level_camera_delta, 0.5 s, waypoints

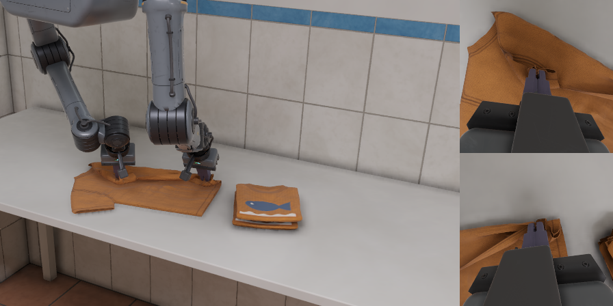R -46 720 1603, 14 82 56, 97 0 -25, 3. L -302 716 1595, -8 82 56, 99 0 13, 4. Base. Camera 1552, 1 37 93, 100 -4 0

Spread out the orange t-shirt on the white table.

R500501500500500500497 L499503500501499500499 B500500500
